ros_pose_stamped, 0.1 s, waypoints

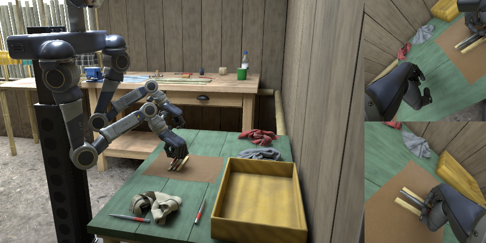R 429 -1 28, 0 0 -100, 100 -4 0, 1, tips 18 34 106, 19 56 108, 6 44 64, -10 42 57, -22 41 52. L 349 236 77, 0 1 -100, -100 0 0, 11, tips 17 -29 107, 17 -65 108, 6 -44 74, -10 -40 66, -21 -39 59. Base. Camera 776 -1149 580, -26 92 -30, 97 26 -2
right_pose: {position: {x: 0.4290, y: -0.0005, z: 0.0278}, orientation: {x: 0.722, y: 0.692, z: -0.002, w: 0.000}}
right_gripper: {position: 0.0009}
right_thumb: {thumb_x: 0.0177, thumb_y: 0.0341, thumb_z: 0.1064}
right_index: {index_x: 0.0190, index_y: 0.0559, index_z: 0.1082}
right_middle: {middle_x: 0.0061, middle_y: 0.0443, middle_z: 0.0644}
right_ring: {ring_x: -0.0104, ring_y: 0.0423, ring_z: 0.0572}
right_little: {little_x: -0.0219, little_y: 0.0414, little_z: 0.0518}
left_pose: {position: {x: 0.3493, y: 0.2356, z: 0.0770}, orientation: {x: -0.707, y: 0.707, z: 0.003, w: 0.002}}
left_gripper: {position: 0.0108}
left_thumb: {thumb_x: 0.0173, thumb_y: -0.0287, thumb_z: 0.1066}
left_index: {index_x: 0.0175, index_y: -0.0655, index_z: 0.1080}
left_middle: {middle_x: 0.0063, middle_y: -0.0435, middle_z: 0.0742}
left_ring: {ring_x: -0.0099, ring_y: -0.0401, ring_z: 0.0659}
left_little: {little_x: -0.0214, little_y: -0.0386, little_z: 0.0594}
base: {forward: 0.0000, left: 0.0000, turn_left: 0.000}

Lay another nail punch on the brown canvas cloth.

right_pose: {position: {x: 0.4274, y: 0.0025, z: 0.0239}, orientation: {x: 0.723, y: 0.691, z: 0.001, w: -0.002}}
right_gripper: {position: 0.0000}
right_thumb: {thumb_x: 0.0182, thumb_y: 0.0378, thumb_z: 0.1048}
right_index: {index_x: 0.0196, index_y: 0.0517, index_z: 0.1060}
right_middle: {middle_x: 0.0060, middle_y: 0.0445, middle_z: 0.0651}
right_ring: {ring_x: -0.0106, ring_y: 0.0426, ring_z: 0.0572}
right_little: {little_x: -0.0212, little_y: 0.0405, little_z: 0.0523}
left_pose: {position: {x: 0.3476, y: 0.2407, z: 0.0769}, orientation: {x: -0.708, y: 0.707, z: 0.004, w: 0.002}}
left_gripper: {position: 0.0114}
left_thumb: {thumb_x: 0.0170, thumb_y: -0.0284, thumb_z: 0.1065}
left_index: {index_x: 0.0175, index_y: -0.0655, index_z: 0.1074}
left_middle: {middle_x: 0.0062, middle_y: -0.0437, middle_z: 0.0744}
left_ring: {ring_x: -0.0101, ring_y: -0.0402, ring_z: 0.0657}
left_little: {little_x: -0.0207, little_y: -0.0388, little_z: 0.0588}
base: {forward: -0.0001, left: -0.0001, turn_left: 0.000}
